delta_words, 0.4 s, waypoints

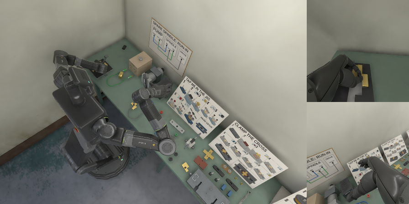R 143 979 660, 9 64 77, 100 -4 -9, 96, tips 15 -12 123, 21 106 124, 4 106 125, -13 107 122, -28 104 102. L -317 1385 1125, 27 79 56, 90 1 -44, 0, tips 15 -36 124, 16 -57 126, 7 -45 63, -10 -43 56, -22 -42 51. Base. Camera 2282, 9 87 48, 99 -10 0

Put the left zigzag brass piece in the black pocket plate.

R right 0 L right 2 down 1 tipaway 0 close 1t502483494i503516494m500500500r500500500l500500500 B500500500
